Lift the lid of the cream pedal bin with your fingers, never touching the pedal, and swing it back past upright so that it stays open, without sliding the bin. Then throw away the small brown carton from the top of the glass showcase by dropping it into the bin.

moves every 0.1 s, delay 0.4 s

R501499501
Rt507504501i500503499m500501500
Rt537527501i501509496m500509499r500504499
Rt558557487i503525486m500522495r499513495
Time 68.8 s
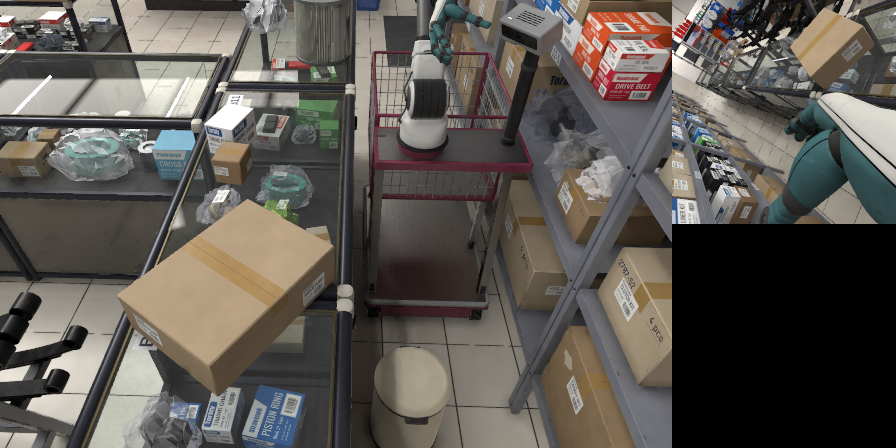C543 R573616529561523424422536448096t515488623i521606624m504606625r487607622e572618677

Rt551582467i505530479m500539482r497528485
Rt511588453i505530475m500536479r496531480
Rt486562463i503516485r496522484
Ri501505495r498509492
Rt490509495i500498501m501500499
Rt496503499i499481511m501489508r500496503
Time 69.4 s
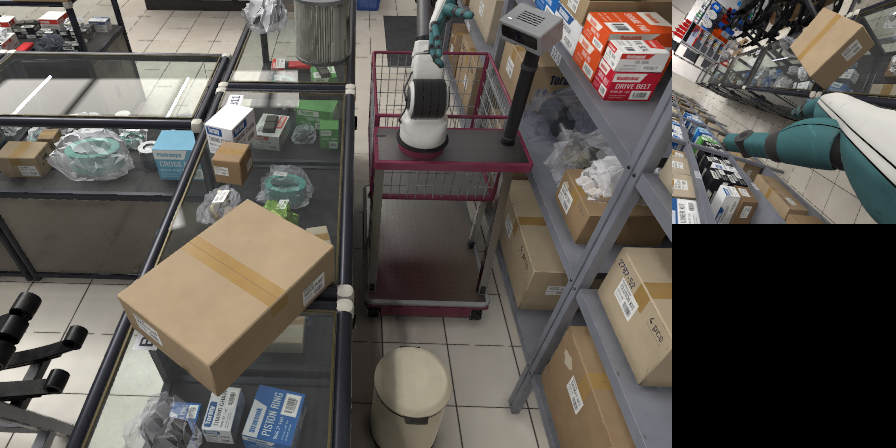C543 R573616529561523424422536448056t580569595i525635607m504644611r485633609e572618677

Rt501498502i497459510m501463516r502477513
Rt503496503i497449501m500448509r503453512
Rt502496503i498462492m500450498r503449503
Rt504497501m500469493r502463494
Ri500494496r501483494
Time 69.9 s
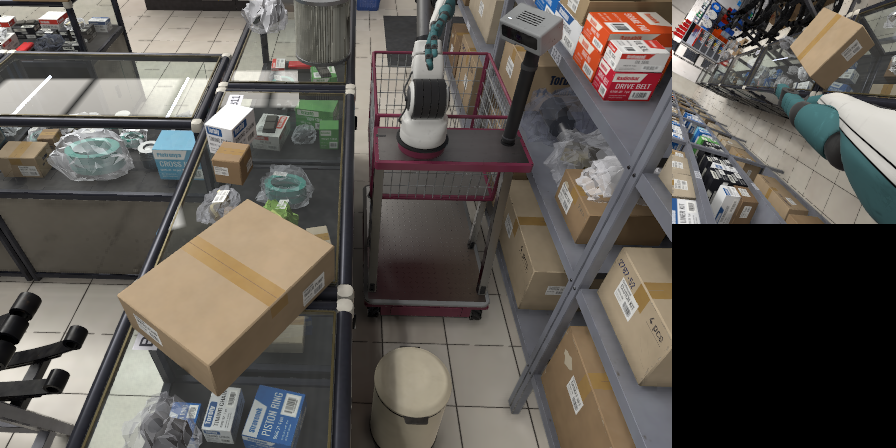C543 R573616529561523424422536448013t560601577i525619613m505637613r483635606e572618677

Rt502499500m500494498r500493497
Rm500498499r500497497
R501500499500500502500r500498498
R500502494499499506500
R499508486499499511500
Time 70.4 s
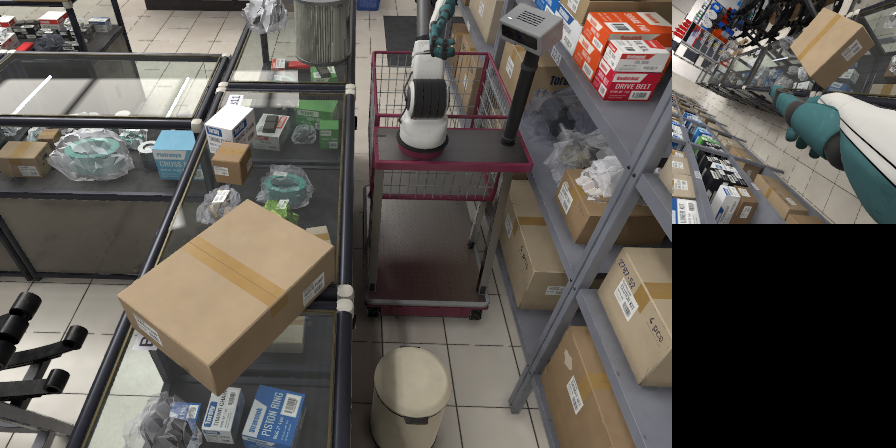C543 R573616529561523424422536448000t565596579i523581605m505586612r487581608e572618677

R497514478499498515500
R497522470499498518500
R497528464498498519500
R497533460498498519500
R497537459499498518500
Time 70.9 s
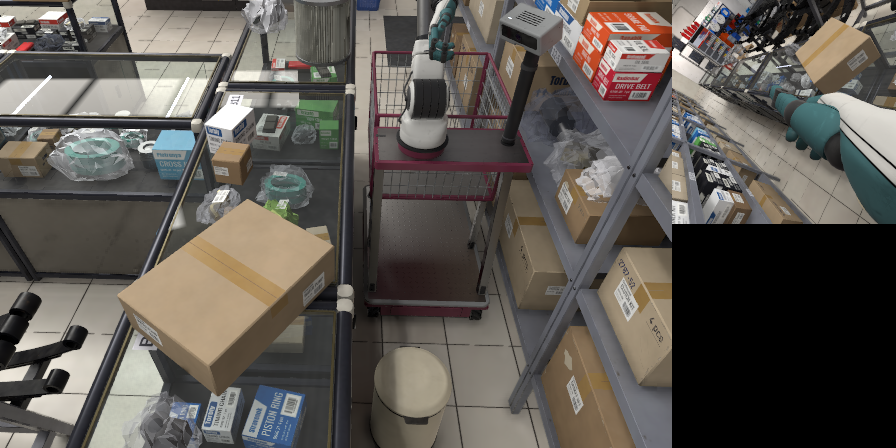C543 R572618525559529425419527447000t565596579i523581605m505584611r487579606e572616674

R498538460499498516500
R498539461499498515500
R499541462499497514500
R499543463499497513500
R499543465500498512500
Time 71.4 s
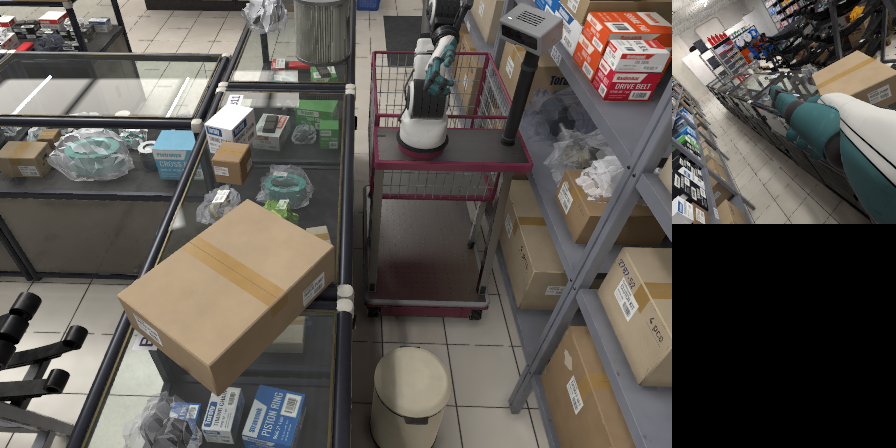C543 R570637503549547427418497443000t565596579i523581605m505584611r487578606e576600651

R499544465500498511500
R499545467500498511500
R499546468500497510500
R500545470501497510500
R501547470501497510500
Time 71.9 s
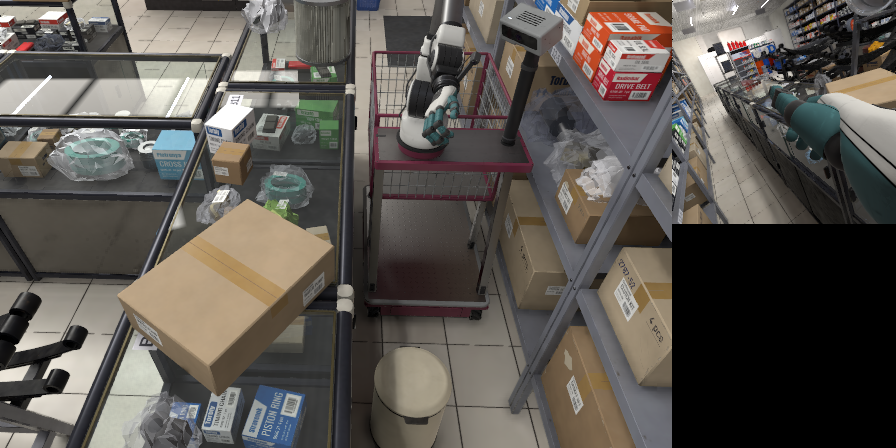C543 R569658485541556428423480439000t565596579i523581605m505584611r487578606e582591625

R501549472502497509500
R501551473502496509500
R501549475502496509500e466523434
R502550476503496508500
R502551477503496508500
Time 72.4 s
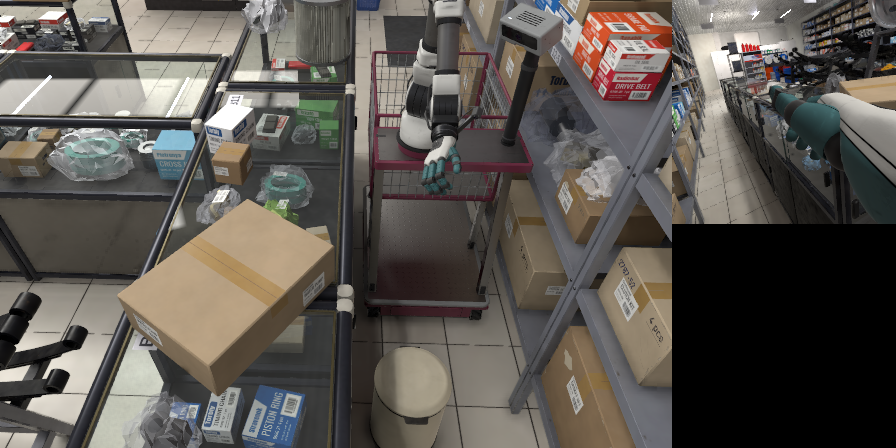C543 R568686467533565432432467435000t565596579i523581605m505584611r487578606e565590581

R502551479503495508500
R503551481504495508500
R502553481505495508500
R503552483505495508500
R503553484505495507500
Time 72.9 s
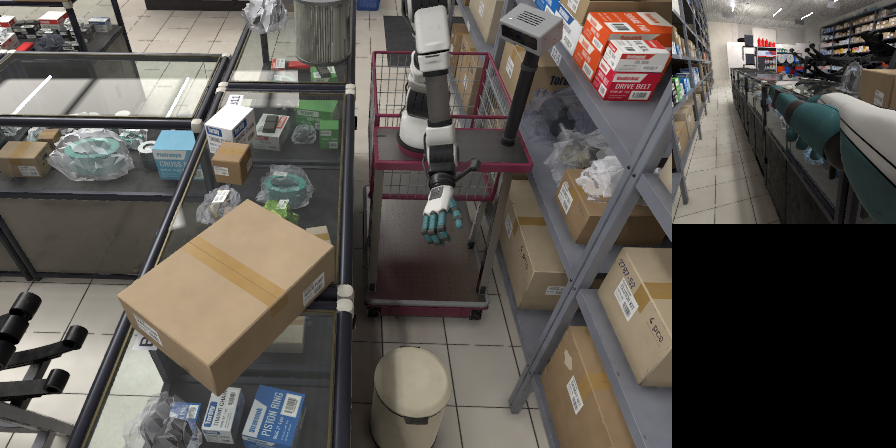C543 R568713455528573438443461428000t565596579i523581605m505584611r487578606e551604550

R503554485506494507500
R502553486506494507500
R503554486507494507500
R503554486507494508500e501541469
R503553486508494508500
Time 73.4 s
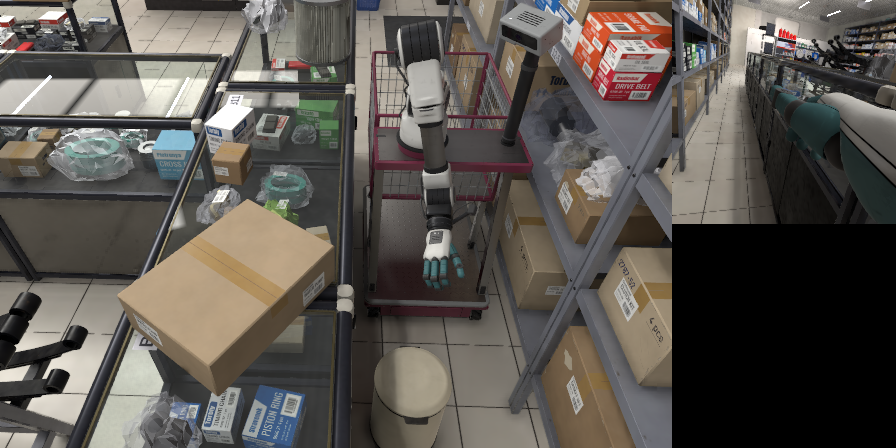C543 R568739446524581447454461420000t565596579i523581605m505584611r487578606e548620530

R502554487508494507500
R504555487508493507500
R503553487508494507500
R503554486508494507500
R502554486508494507500
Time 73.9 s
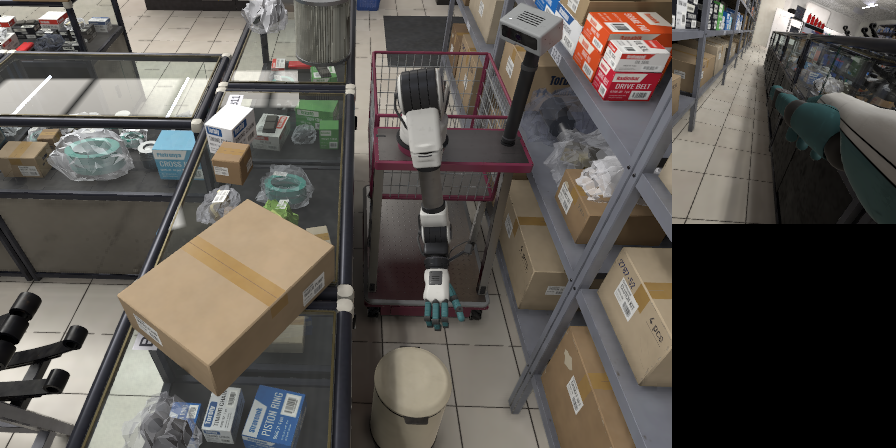C543 R569772438517591462470468410000t565596579i523581605m505584611r487578606e549645511

R502554486508494506500
R503554486508494506500
R501553486507494506500
R503553486506495506500
R501554487505496505500
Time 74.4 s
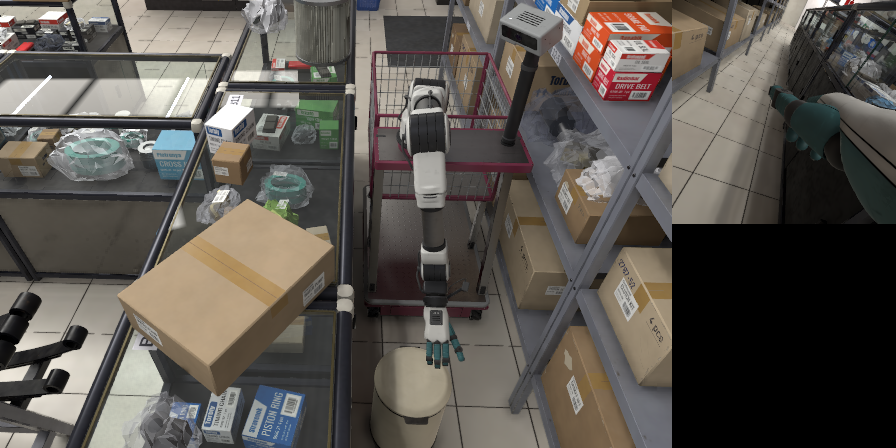C543 R570801432510597478484480403000t565596579i523581605m505584611r487578606e555667501

R502556488505496504500
R500553490504497503500
R502552493502498503500
R501543496501499502500
R501533498
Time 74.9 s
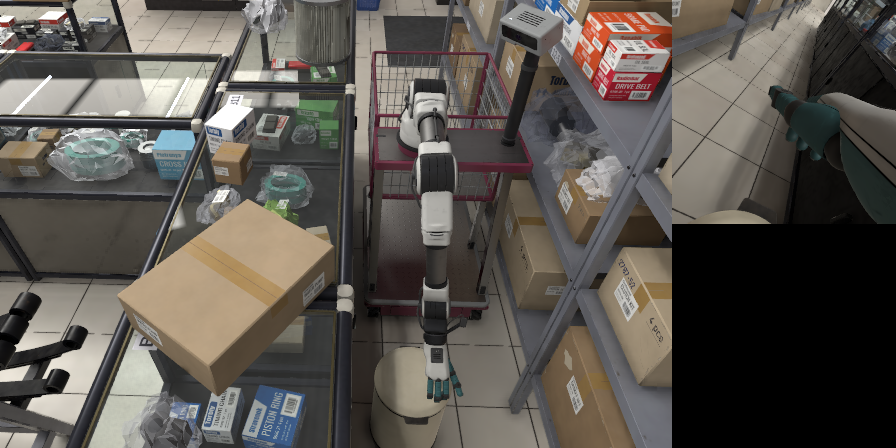C543 R570830425502599490494490401000t565596579i523581605m505584611r487578606e562694496

R500518499
hold
hold
hold
hold
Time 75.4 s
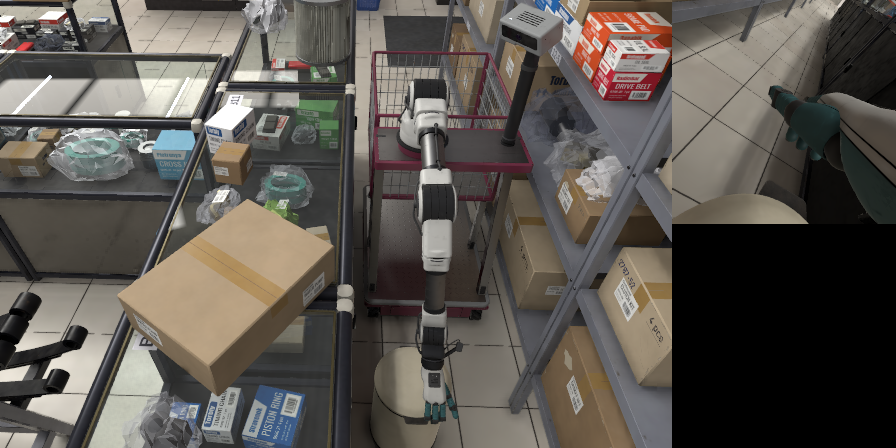C543 R570851423500600494496494400000t565596579i523581605m505584611r487578606e565716498

hold
hold
R500497500
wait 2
R501498501
hold
R502500501
R507507503
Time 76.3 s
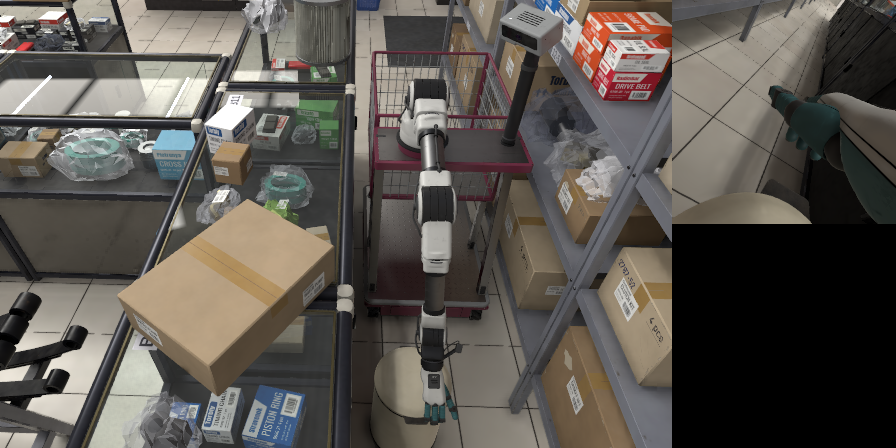C543 R570850422500600493496493400000t565596579i523581605m505584611r487578606e565716498

R513516505
R518525507
R520532509500499500500
R517535509
R511533508
R500530507
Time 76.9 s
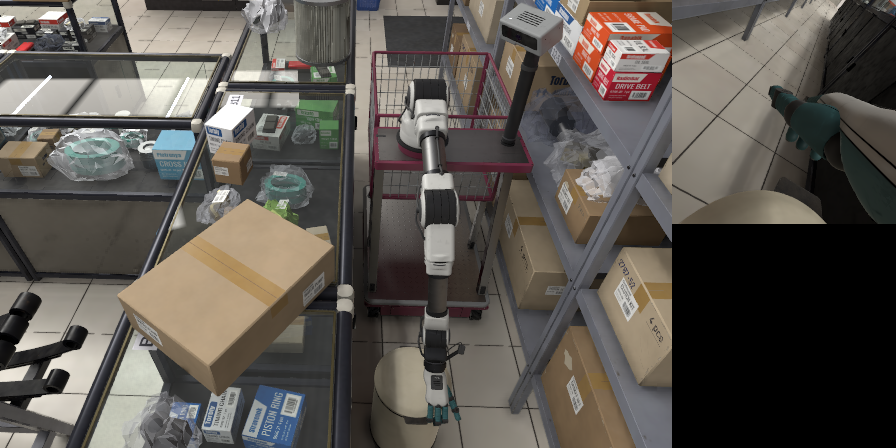C543 R575857424500600493496493400000t565596579i523581605m505584611r487578606e569723500

R489522504
R480513501
R476503498
R475499498
R477498500
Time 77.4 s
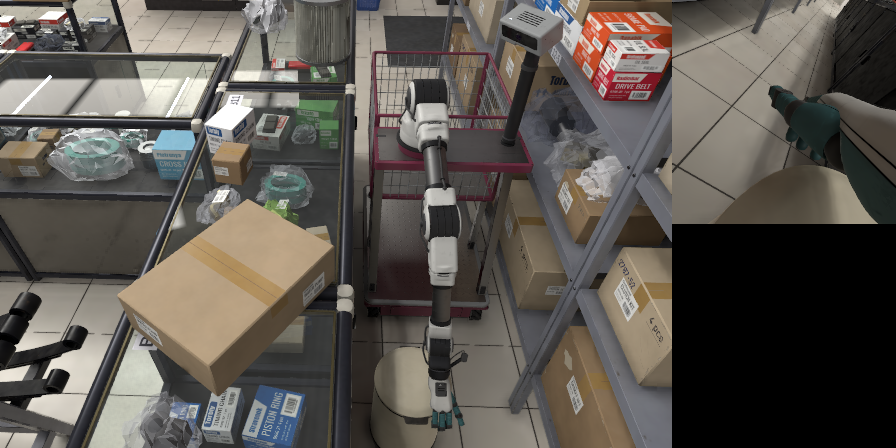C543 R578872427500600494497494400000t565596579i523581605m505584611r487578606e573738505

R480495500
R483492499
R489489499
R496486500
R500482501499500501500
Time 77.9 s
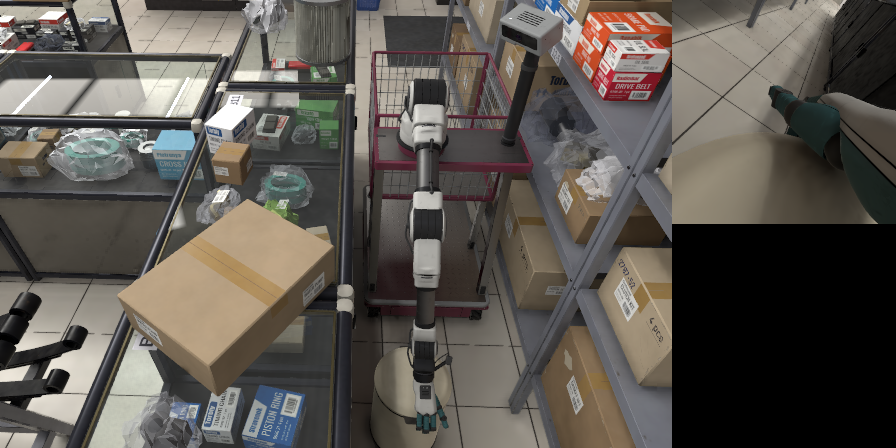C543 R567875427500600493497493400000t565596579i523581605m505584611r487578606e564744508

R500480503
R501478504499500500500
R500474505498500500500
R501470506498500500500e491466490
R501465508498500500500i500499500e491461490
